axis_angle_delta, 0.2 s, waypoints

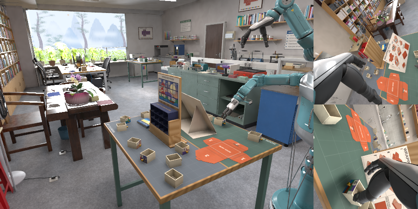R 605 -116 85, 35 -24 -91, 56 83 0, 72, tips 15 3 124, 21 90 125, 4 90 125. L 545 191 600, 1 0 -100, -100 0 -1, 96, tips 15 12 123, 21 -106 124, 4 -106 125. Base. Camera 834 1338 628, 20 -93 -30, -98 -20 -3

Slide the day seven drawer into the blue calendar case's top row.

right position: 0.5 -0.5 -1.5; rotation: 0.02 0.00 -1.00 0.3; gripper: 6.8; thumb: 0.0 0.6 0.0; index: 0.0 -0.3 0.1; middle: 0.0 -0.2 0.0
left position: 0.0 0.0 0.0
base: 0.0 0.0 0.0
